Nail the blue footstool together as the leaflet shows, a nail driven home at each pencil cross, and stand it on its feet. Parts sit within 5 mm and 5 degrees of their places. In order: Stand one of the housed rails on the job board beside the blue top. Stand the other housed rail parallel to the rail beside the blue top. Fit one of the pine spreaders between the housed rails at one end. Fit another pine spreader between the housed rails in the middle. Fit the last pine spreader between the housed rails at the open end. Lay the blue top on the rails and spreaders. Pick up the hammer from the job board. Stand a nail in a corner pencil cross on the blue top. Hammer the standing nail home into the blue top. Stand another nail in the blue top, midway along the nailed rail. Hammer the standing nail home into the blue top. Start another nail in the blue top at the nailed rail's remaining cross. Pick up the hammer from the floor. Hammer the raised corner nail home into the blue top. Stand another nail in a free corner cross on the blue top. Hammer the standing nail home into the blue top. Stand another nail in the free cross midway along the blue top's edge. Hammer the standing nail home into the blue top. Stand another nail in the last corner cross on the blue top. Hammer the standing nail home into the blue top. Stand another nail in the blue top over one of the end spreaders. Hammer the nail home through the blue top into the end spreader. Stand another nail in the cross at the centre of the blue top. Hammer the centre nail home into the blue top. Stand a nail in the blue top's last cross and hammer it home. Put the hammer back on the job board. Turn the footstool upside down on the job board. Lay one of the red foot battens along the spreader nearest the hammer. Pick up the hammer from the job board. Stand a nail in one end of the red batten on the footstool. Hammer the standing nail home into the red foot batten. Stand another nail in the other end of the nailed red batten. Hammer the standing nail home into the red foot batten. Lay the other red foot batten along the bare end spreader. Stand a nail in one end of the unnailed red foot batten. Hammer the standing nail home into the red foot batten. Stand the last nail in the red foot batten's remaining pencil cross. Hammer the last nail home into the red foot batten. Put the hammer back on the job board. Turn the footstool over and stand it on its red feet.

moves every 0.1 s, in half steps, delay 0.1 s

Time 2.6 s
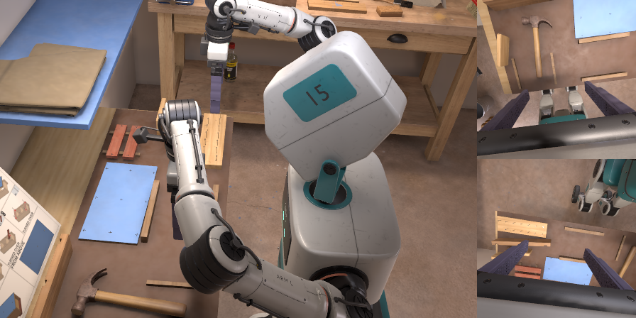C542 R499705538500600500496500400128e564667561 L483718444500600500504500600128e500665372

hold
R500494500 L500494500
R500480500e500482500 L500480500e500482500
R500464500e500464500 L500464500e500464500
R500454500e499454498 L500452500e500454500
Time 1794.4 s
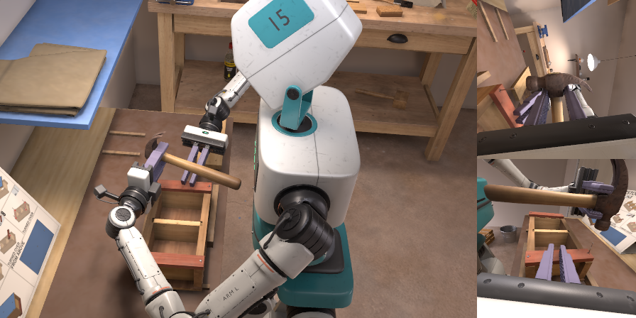C542 R481757507472530409405499530014e547701614 L465730511534500594500400500032e487743390

L498500494500534500500
L498500492497534499500
L498502494497534499500
L498504494500534500500
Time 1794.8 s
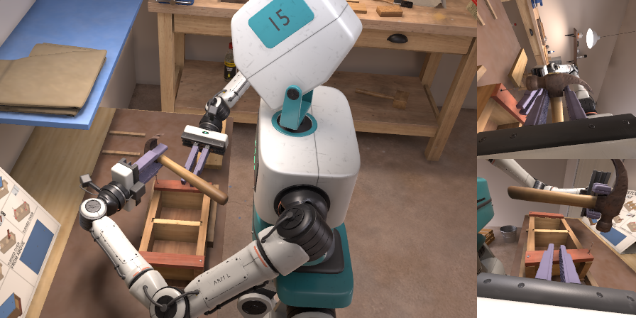C542 R480757507472530409405499530014e547701614 L466731509558500581500400500032e479738404

L496502495500528500500
L497500497500520500500
L497500499500510500500
hold
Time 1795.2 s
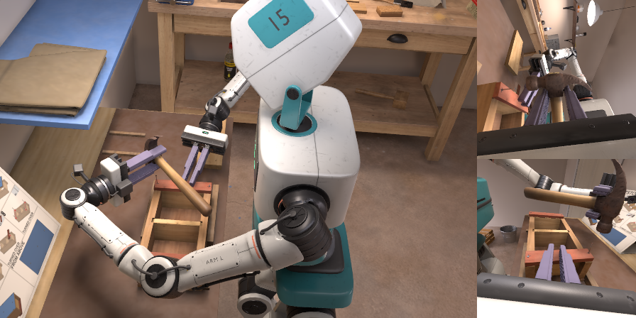C542 R480757507472530409405499530014e547701614 L466731508573500569500400500032e475733414

hold
hold
hold
L496502501
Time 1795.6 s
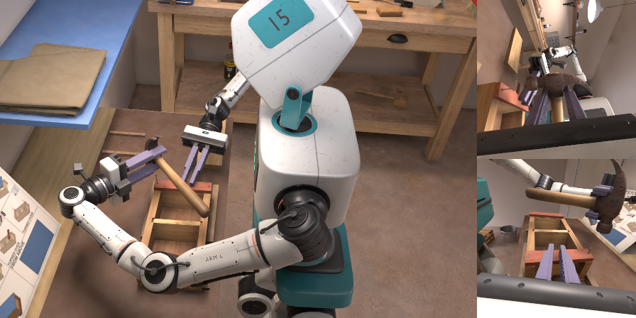C542 R480757507472530409405499530014e547701614 L466731508573500569500400500032e475733414

hold
hold
L497500503
hold
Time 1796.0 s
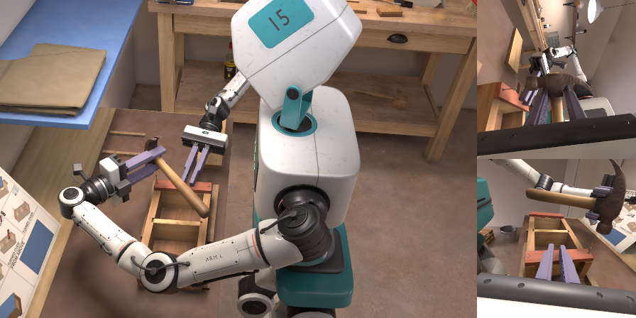C542 R480757507472530409405499530014e547701614 L465732508573500569500400500032e475733415

hold
L494436495523502486500
L490386488543504476500
L491416490532504483500
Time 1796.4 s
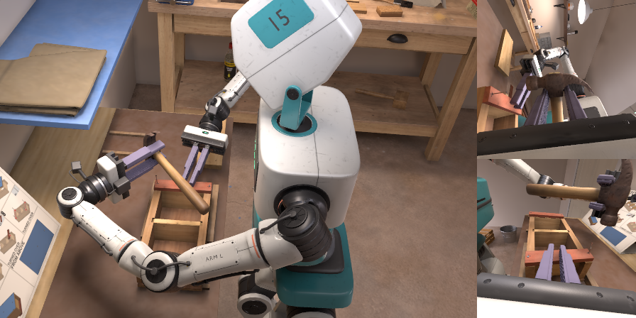C542 R480757507472530409405499530014e547701614 L465719506573483566491402484032e476734417

L496496501504502492500
R494536506 L506642519453500498500
L510730526422498500500
L499548504485498499500e503508497
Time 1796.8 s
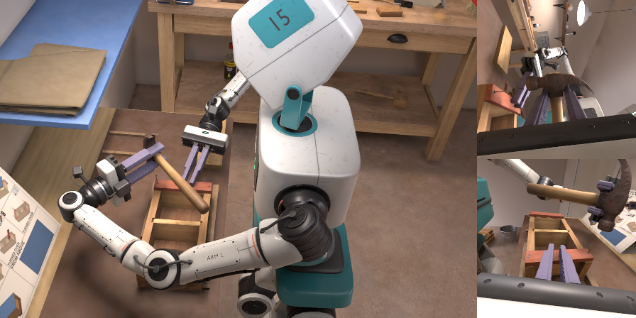C542 R480757507472530409405499530014e547701614 L466739509573494568487401505032e477737419

L488352483549500503500e494488494
L486328481556500499500
L498444492517502501500
L505632515457500497500
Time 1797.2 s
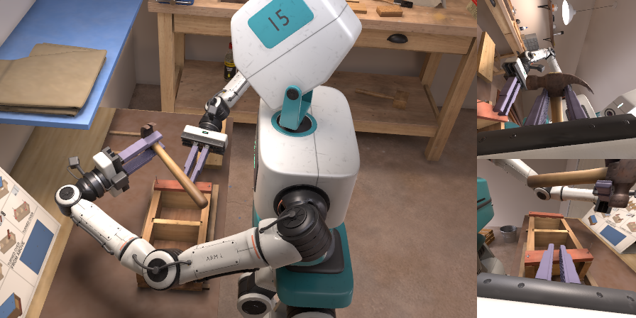C542 R481757508471530409405499530014e547701614 L465718506573480565490402482032e476735419

L508730527424500497500e508512506
L499548504485500499500e501500496
L488350481549498503500e495490491
L485326480558500498500e495492497
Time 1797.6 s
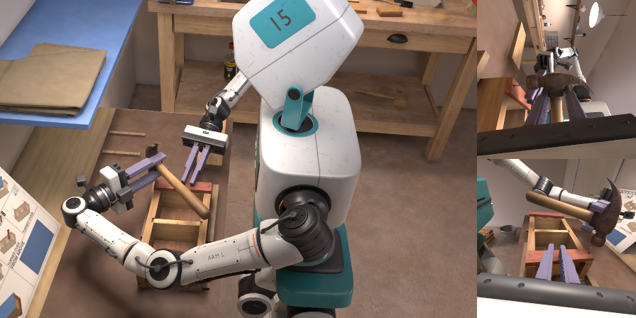C542 R480757507472530409404500530014e547701614 L464726508572485567488401491030e477736418

L498444492517502501500
L505632517456500499500
L508726527424500499500e508510506
L501548504487500498500e502502499
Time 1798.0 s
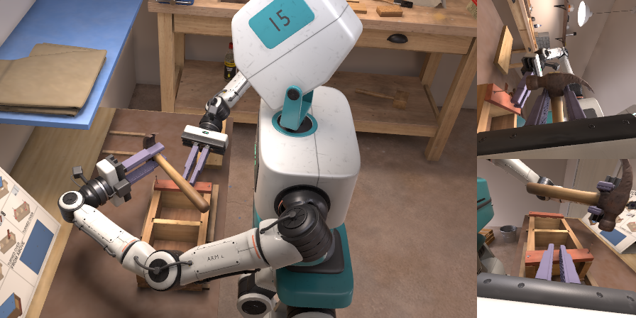C542 R480757507471530409405499530014e547701614 L466739509573494568487401506031e477737420

L488346483551498503500e494490494
L485324480558500498500
L498444492517502501500
L505632517458500499500
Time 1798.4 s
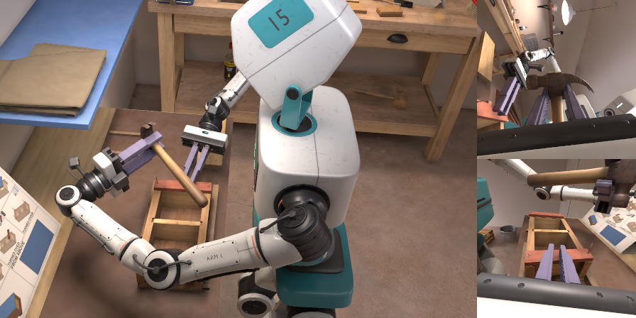C542 R481757508471530409405499530014e547701614 L465718506573480565489402482031e476735419

L508728527424500499500e506510506
L499548504485500499500e501502496
L488344481549498503500e494490489
L485322480558500498500e495490497
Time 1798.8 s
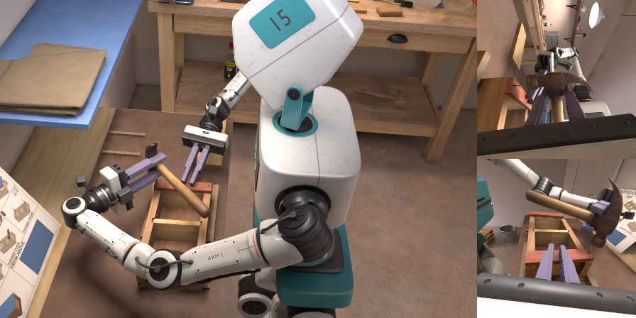C542 R480757507472530409404500530014e547701614 L464726508572484567488401490031e477736418

L498446492517502501500
L505636517457500497500
L508730527424500499500e508512506
L499548504485500499500e501502497
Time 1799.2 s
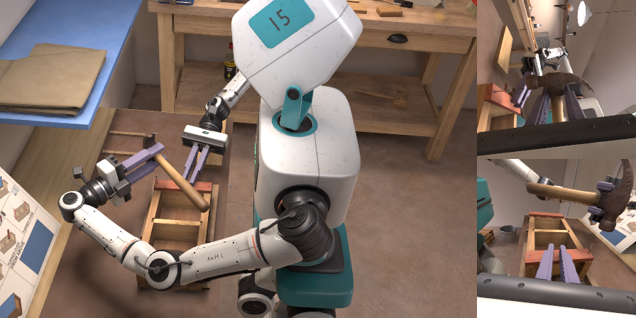C542 R480757507472530409405500530014e547701614 L466740509573494568486401506031e477737420

L488344483550498505500e493488492
L485324480559500500500e495490497
L497448490517502501500e496492501
L505634517457500497500e506512498
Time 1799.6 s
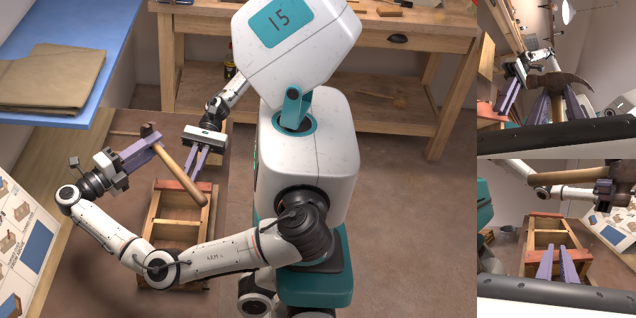C542 R481757507472530409405499530014e547701614 L465718506573480565489402482030e476735419

L508730527424498497500e508516506
L499548504485500499500e504506501
L490352482546500506500e493488492
L492384488535500512500e489484485
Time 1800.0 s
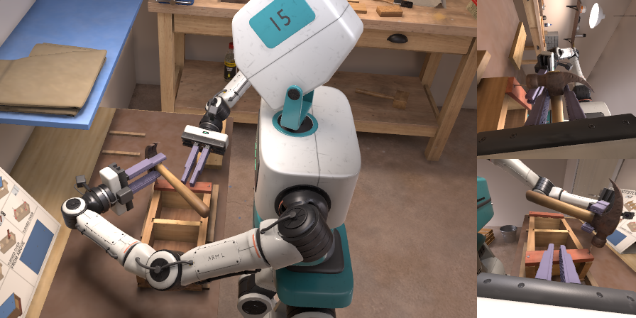C542 R480757507472530409404500530014e547701614 L465726508573486567489401492030e476736418

L504530501484500524500
L504570505475498514500
L499528503
hold
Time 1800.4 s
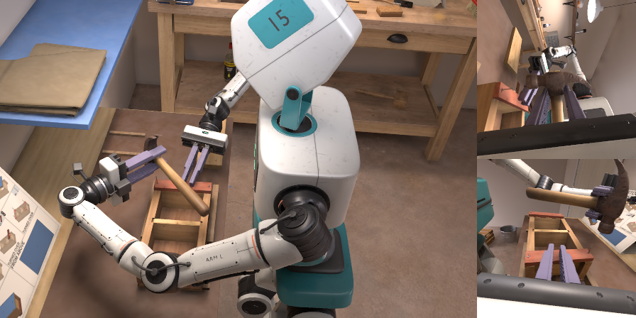C542 R480757507472530409404500530014e547701614 L466732508573500568500400501030e475734415

L498498501
hold
hold
L498498501
hold
L498498501
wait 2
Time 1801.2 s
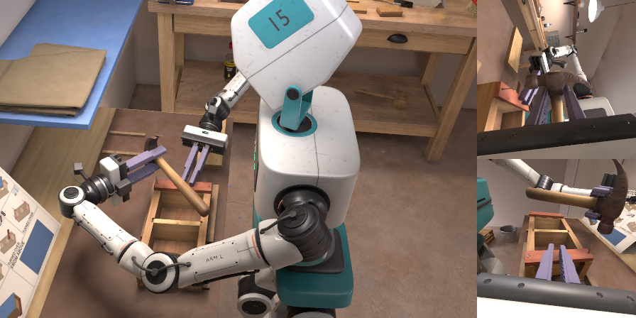C542 R480757507472530409405499530014e547701614 L466731508573500568500400500030e475734415

hold
L492444496519502481500
L487396492537502465500
L489424493527502473500
L496494499503502491500
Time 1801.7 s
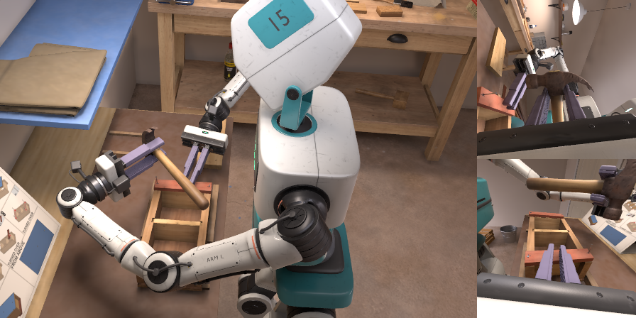C542 R480757508472530409405499530014e547701614 L464718506572478566485402484030e477736419

L503614516463500497500
L509724529426498498500
L505634515458500499500
L493398490532500502500
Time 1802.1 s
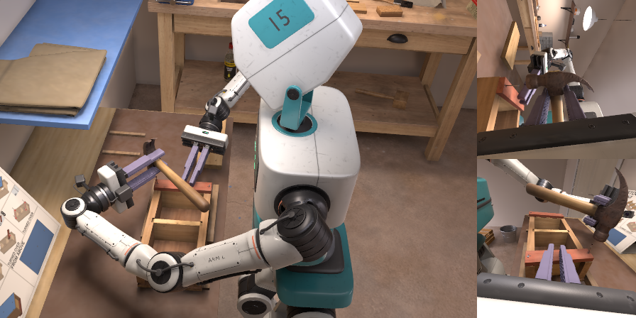C542 R481757507471530409405499530014e547701614 L466740509572493569482402508031e478738420

R492536507509502495500 L485330480556498499500e496498495
L490366482542500501500
L503542503487500500500
L508714527430500497500e505510503
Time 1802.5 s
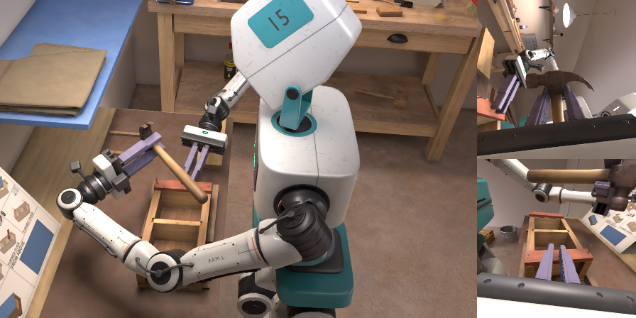C542 R481757507472530409404500530014e547701614 L465719506572478566484402485030e478738419

L504662518449500497500
L493406490532500500500
L485330480557498501500
L490366482542502501500e490486503
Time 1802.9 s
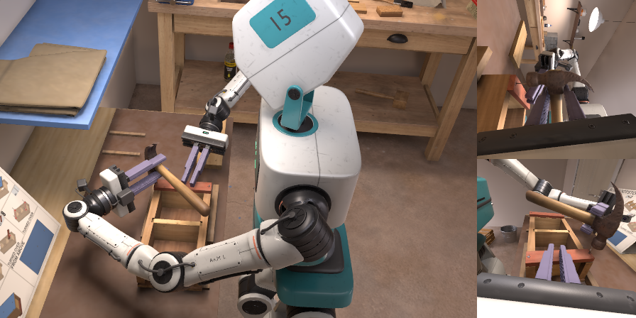C542 R480757507472530409404500529014e547701614 L465726508571482568482402493030e478738420

L501544504487502498500e498498494
L507716529430500497500e506508500
L504660520447498498500e505510503
L493406490532500500500e501496496
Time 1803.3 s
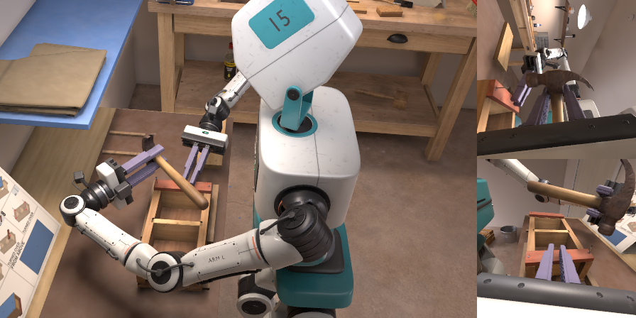C542 R480757507472530409404500530014e547701614 L466740509572492569481402508030e478738420

L487328479557500501500
L490366482542500501500
L503540503487500500500
L508714527430500497500e506510500
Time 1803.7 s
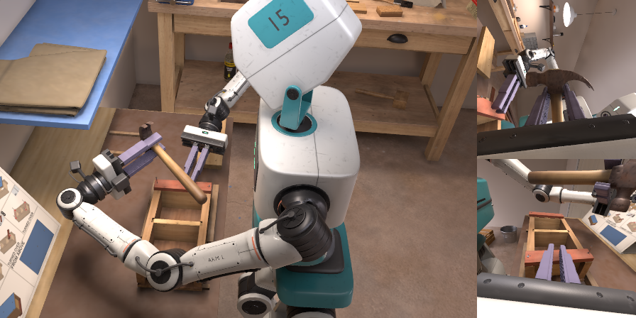C542 R481757507472530409404500530014e547701614 L465719507572478566484402486030e478738419

L504660518449500497500
L493406490534500500500
L487324479558498503500
L490368482542500501500
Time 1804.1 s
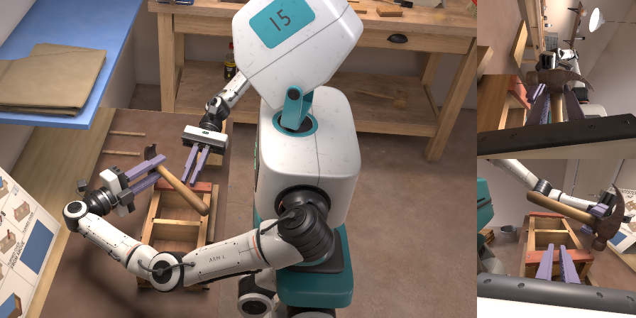C542 R480757507472530409404500529014e547701614 L465726508572482567482402492030e478738420

L501544504487500498500e497500497
R494536506 L507714529430500497500e504506499
L504660518447500498500
L492406488531500499500
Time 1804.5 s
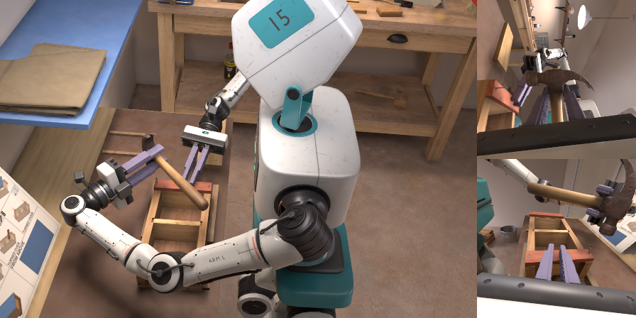C542 R480757507472530409404500530014e547701614 L466741509572493569482402510030e478738420

L486320477561498500500e495494497
L492368482543500503500
L501544504487500500500
L507714527430500497500
